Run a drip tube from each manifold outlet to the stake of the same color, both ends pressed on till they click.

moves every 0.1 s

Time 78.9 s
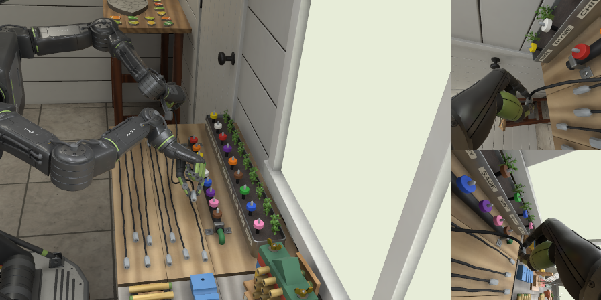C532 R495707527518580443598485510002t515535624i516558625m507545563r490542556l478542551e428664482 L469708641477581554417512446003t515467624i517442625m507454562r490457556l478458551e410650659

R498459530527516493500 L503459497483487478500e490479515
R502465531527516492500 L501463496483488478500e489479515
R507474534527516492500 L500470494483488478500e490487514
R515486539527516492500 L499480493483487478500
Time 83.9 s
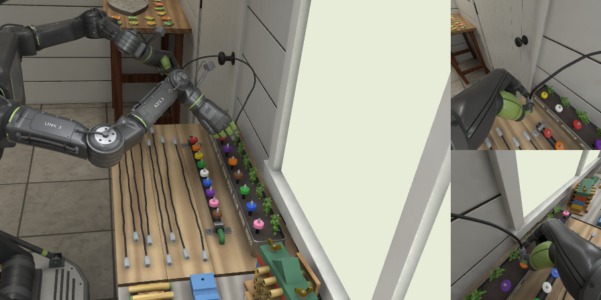C532 R519688579550577541562502421001t515535624i516558625m507545563r490543556l478542550e438672517 L475676637562577487480500402003t516466624i516441626m507454562r490457556l478458551e398652680

R503527500e497514501 L503537483
R502521500500500499500e498510502 L502527488
R501513500 L500517491
R500506500500500499500 L499508496
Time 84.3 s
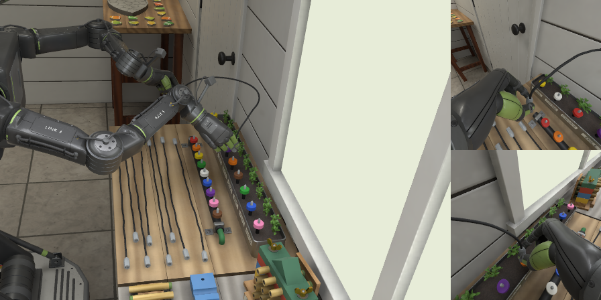C532 R521700579550576541562502421001t515535624i516558625m507545563r490543556l478542550e437677517 L477692630563577487480500402003t516466624i516441626m507454562r490457556l478458551e401658675

R499501500 L499502499
hold
hold
hold
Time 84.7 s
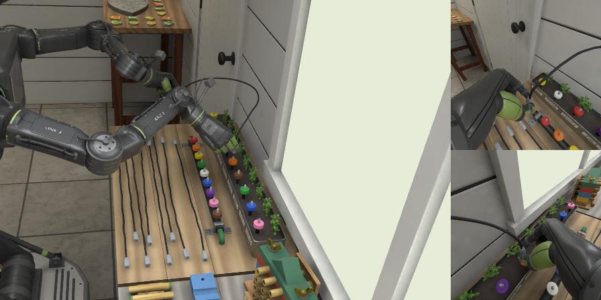C532 R521701579551576541562502421001t515535624i516558625m507545563r490543556l478542550e437677517 L477693630562577487480500402003t516466624i516441626m507454562r490457556l478458551e402659675

hold
R498502500501500500500
R497505500502500499500
R497506499 Lt499492498
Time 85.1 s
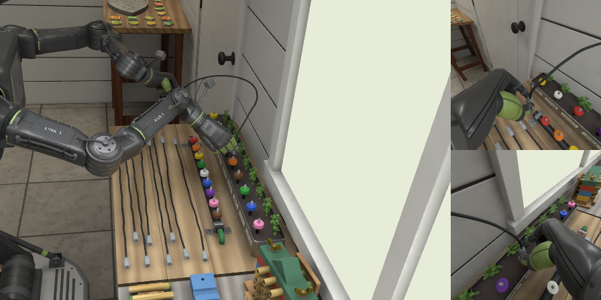C532 R521702580551575542562503421001t515535624i516558625m507545563r490543556l478542550e436678516 L477693630562577487480500402003t516466624i516441626m507454562r490457556l478458551e402659675

R498505499
R499504499
R499504500
R499504500
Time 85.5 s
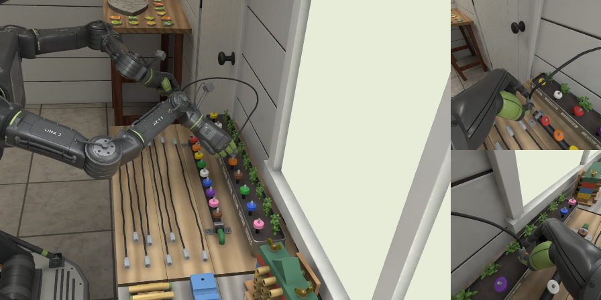C532 R521704579551574543562503421001t515535624i516558625m507545563r490543556l478542550e436680516 L477693630562577487480500402003t515466624i516441626m507454562r490457556l478458551e402659675

R499503500
hold
hold
hold
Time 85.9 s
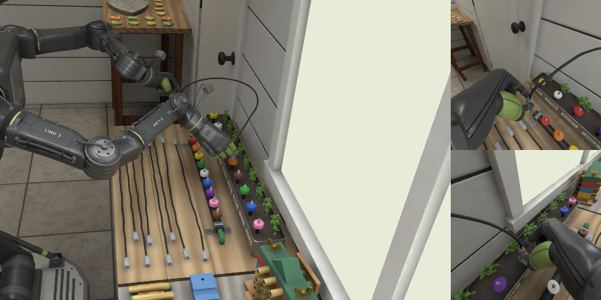C532 R521705579551574543562503421001t515535624i516558625m507545563r490543556l478542550e436680516 L477692630562577487480500402003t515466624i516441626m507454562r490457556l478458551e402659675

R500500501496500505500
R500499501492500510500t504526489i505473487l501500501
R501498502491500511500t505533484i507467482
R501499502491500511500i507466481
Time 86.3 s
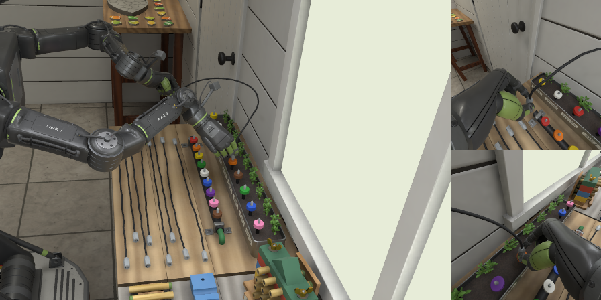C532 R521705579544582537561502421001t516536624i516558625m507545563r490543556l478542551e437676522 L477693630562577487480500402003t515466624i516441626m507454562r490457556l478458551e402659675

R499502501494500507500t505534483i507466481
R497506500 L499499499
R497510500 Lt501492497
R497513500
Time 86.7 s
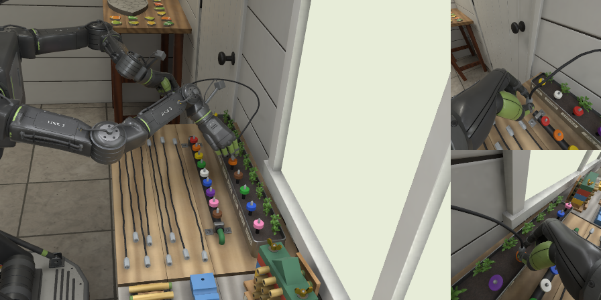C532 R521706579538587531561502421000t517536624i516558625m507545563r490543556l478542551e438675525 L477693630563577487480500402003t515466624i516441626m507454562r490457556l478458551e402659675

R497515500
R497517501t501533484
R497518501t501533483
R497518502
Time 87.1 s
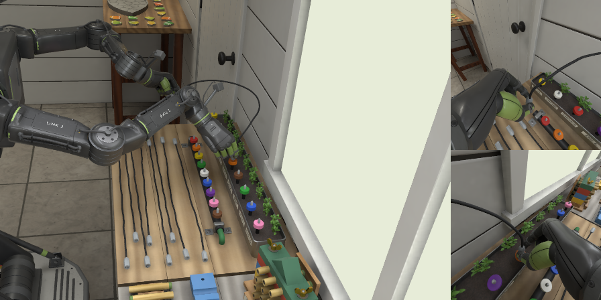C532 R521707579539586531561501421000t520537624i516558625m507545563r490543556l478542551e437676525 L476692630563577487480500402003t516466624i516441626m507454562r490457556l478458551e402659675

hold
R498514502
hold
hold
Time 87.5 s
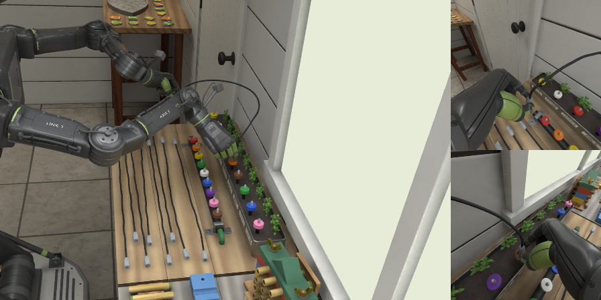C532 R521708579539587531561501421000t520537623i516558625m507545563r490543556l478542551e437676525 L477693630563577487480500402003t516466624i516441626m507454562r490457556l478458551e402659675

hold
hold
R498505501t499526489i505473487 L503501496t501492498i500509497
R498498501t500509497i502490497e501495500 L506503492i501510497
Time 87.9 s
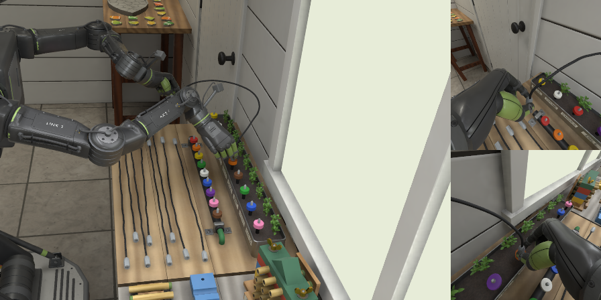C532 R521708579538587531561501421000t520537624i516558625m507545563r490543556l478542551e437676525 L477693629563577487480500402003t516466624i516441626m507454562r490457556l478458551e402659674

R499497501t500499500i500501500 L510506488t501491498
R497497500t500497500i499503500 L511506485e509501486
R492491496t501496500i499505500 L510506483499500500500i501509497e511501482
R486484490t498491500i499508499m500498503r500498503l500498502 L511505483
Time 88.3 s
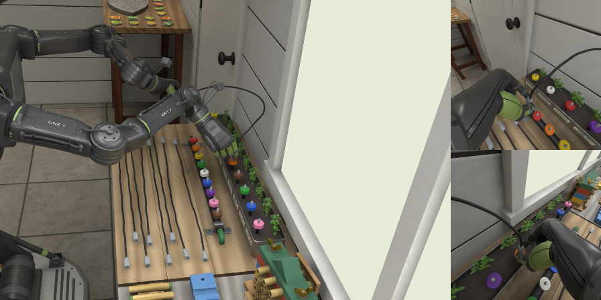C532 R520707579537588531561502421004t520534624i516562626m507545563r490543556l478542551e438675523 L482696624562577487480500402003t516466624i516442626m507455562r490457556l478458551e406660668

R480476482t496492500m500497505r500499503l500499502 L511507483
R477470476t496495500i500504500m499499507r500498507l501498505 L512507483
R479469472m499500506r500500504l500499504 L511508484
R481470470m500501504r500500504 L511510485
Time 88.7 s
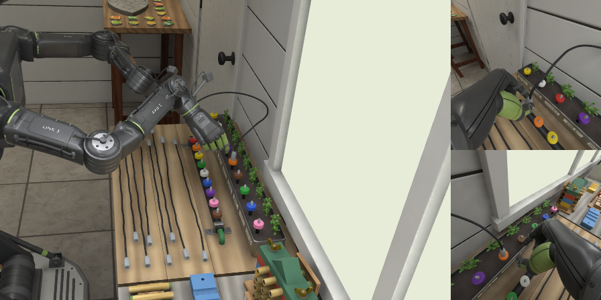C532 R511695569537587531561502421015t516526624i515569625m506543570r490541562l479540556e437673511 L487700616562577486480499402003t516466624i516442626m507455562r490457556l478458551e410662660

R482470469t499500500i500499500m500501504r500500502l500500502 L510513487
R483471469m500500502e496488471 L508515489
R484473471m500500502r500500502l500500502 L506515491e504505487
R486476475r500500502 L504514493
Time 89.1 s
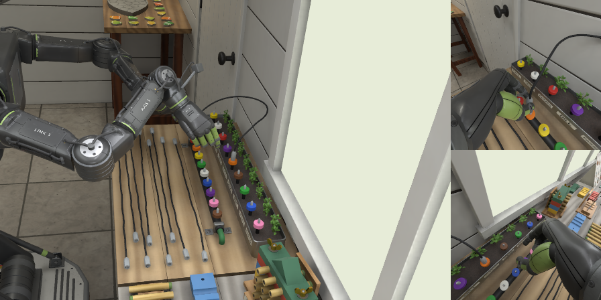C532 R504684556538587531561502421015t515526624i515568625m506543573r490541564l478540558e435669498 L492706610562577486480499402003t516466624i516442626m507455562r490457556l478458551e412665653

R489481481m500501501r500499501 L503510496
R492487488500500501500r500499501l501500501 L501508498499500500500
R496493495
L499500501
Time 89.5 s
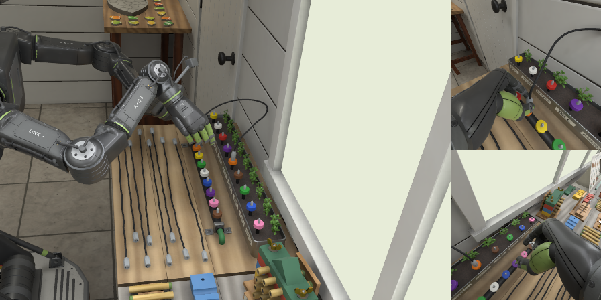C532 R501678550537587531561502421015t515526624i515568625m506544574r490540566l479540559e433667493 L493710608562577486480498402003t516466624i516442626m507455562r490457556l478458551e412667651

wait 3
R498498500
hold
L498499502
R499499501
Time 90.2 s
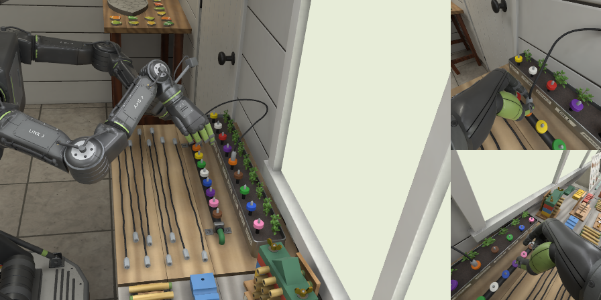C532 R501678550537588531561502421015t515526624i515568625m506544574r490540566l479540559e433667493 L493710609562577486480498402003t516466624i516442626m507455562r490457556l478458551e412667651

Lt500491497
hold
hold
L499502499500500499500t500487496i503514495
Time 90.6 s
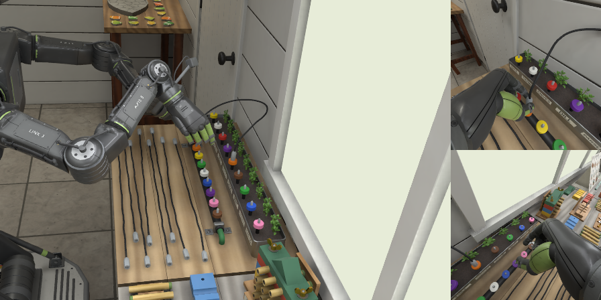C532 R501678550537588531561502421015t515526624i515568625m506544574r490540566l479540559e433667493 L493710609562577486480498402003t516466624i516441626m507455562r490457556l478458551e412667651

L499506498t500486495i503515494
L499507499500500499500t500485495i503516494
L499505500
L499505500500500499500
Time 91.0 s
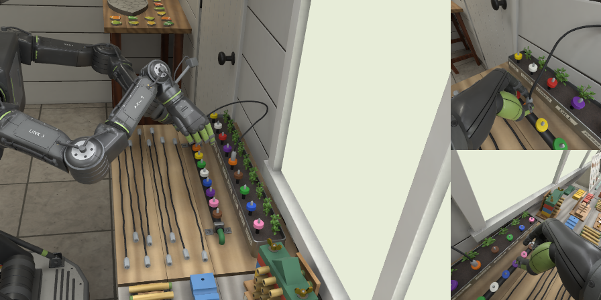C532 R501678550537588531561502421015t515526624i515568625m506544574r490540566l479540559e433667493 L493713608563576486480499402002t515465624i517442626m507455562r490457556l478458551e412669650

L499505501t501485495
L498504501
L498503501
hold
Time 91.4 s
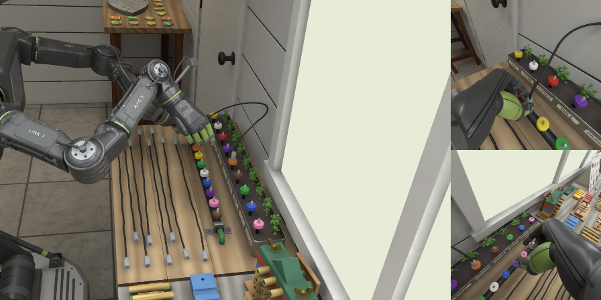C532 R501678550537588531561502421015t515526624i515568625m506544574r490540566l479540559e433667493 L493715608564576486480499402002t515465624i517442626m507455562r490457556l478458551e412671650

hold
Lt502482494i502519493
Lt502485495i501515494
L500499500500500501500t503479492i503521491m500500501
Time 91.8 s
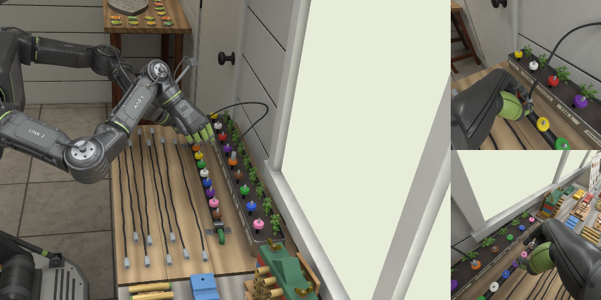C532 R501678550537588531561502421015t515526624i515568625m506544574r490540566l479540559e433667493 L493715608563576486480499402002t515465624i516442626m507455562r490457556l478458551e412671650

L500499500501500506500t504469486i506531484l500500501
L501499500502500511500t505463480i508537478
L502499500503500514500t504469486i506531484m500500499r500500499l500499500
L501499500502500514500t503476490i504525489
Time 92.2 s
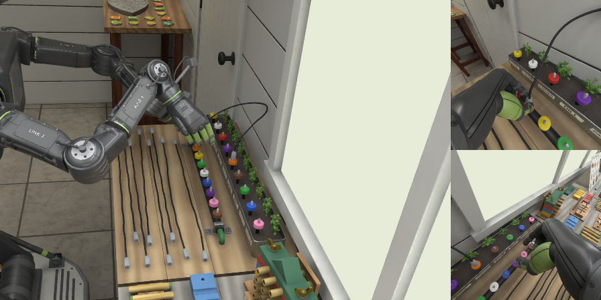C532 R501678550537588531561502421015t515526624i515568625m506544574r490540566l479540559e433667493 L493715608550586489480499402001t515464624i516442626m507455563r490457556l478458551e413669646

L500499501501500509500t504472487i506529485l501500499
Lt504467484i506533482
L498500501t505464481i507537478
Lt506460477i509540474
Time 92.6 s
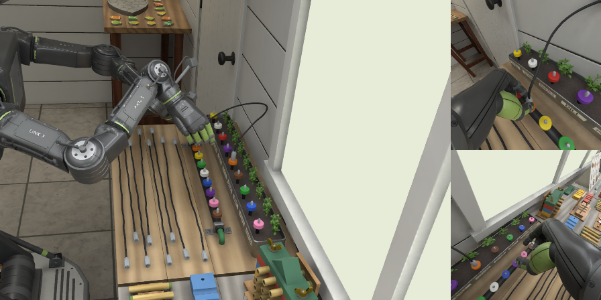C532 R501678550537588531561502421015t515526624i515568625m506544574r490540566l479540559e433667493 L494715608546588490480499402001t516464624i516442625m507455562r490457555l478458550e414668643

Lt507456473i510543470
L497503500
L497506500t506458473i510544469
L497509500t506460475
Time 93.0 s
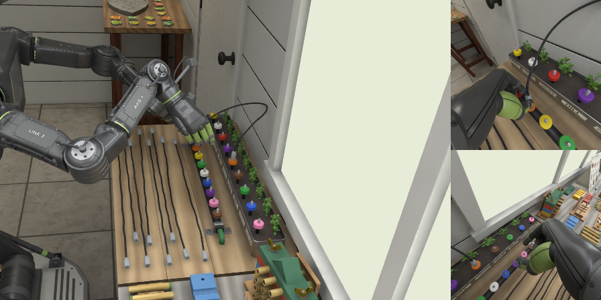C532 R501678550537588531561502421015t515526624i515568625m506544574r490540566l479540559e433667493 L493716608546588490480499402000t518459622i516438626m507455562r490457555l478458550e414668644

L497512500t503464478i511550466e500502498
L497514500t502467480i512551465e500504497
L498516500t502465478i511550469m500500501
L498517500
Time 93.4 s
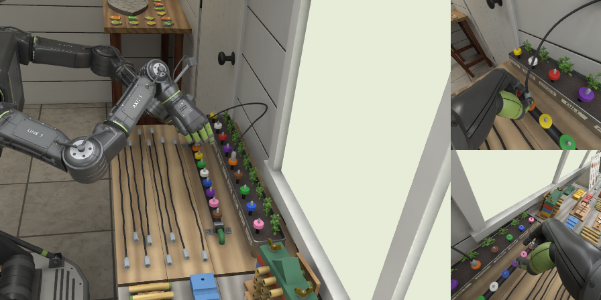C532 R500678550537587531561502421015t515526624i515568625m506544574r490540566l479540559e433667493 L493717608547588490480500402000t520456621i515435626m507455562r490457555l478458550e414668643

L498518501
hold
L498517502499500503500
hold
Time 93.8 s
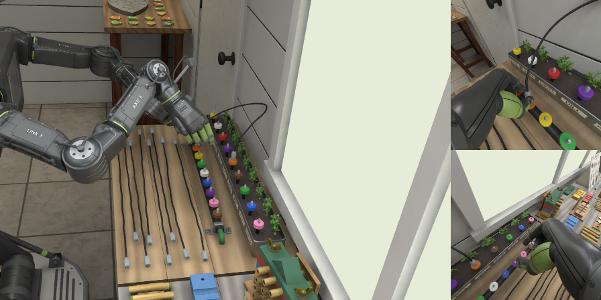C532 R500678550537587531561502421015t515526624i515568625m506544574r490540566l479540559e433667493 L493717607547587490480500402000t522454620i515434626m507455563r490457555l478458550e414669643

hold
L498518503
L498519503
hold
L499518503t499470480i511553468
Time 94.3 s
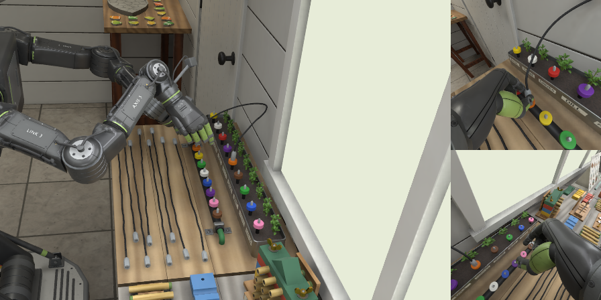C532 R500678549537587531561502421015t515526624i515568625m506544574r490540566l479540559e433667493 L492718607547588490479500402000t524451619i515433626m507455563r490457555l478458550e414669643

hold
hold
L500512504
L500508503t498473482
L500505501
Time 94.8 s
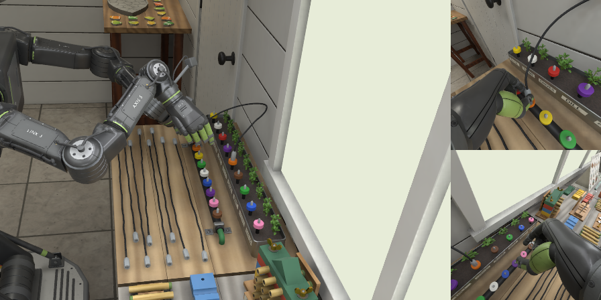C532 R500678550537587531561502421015t515526624i515568625m506544574r490540566l479540559e433667493 L492718606546588490479500402000t524451618i515432626m507455563r490457555l478458550e414669643

L500502501
L499501500
L499499500
hold
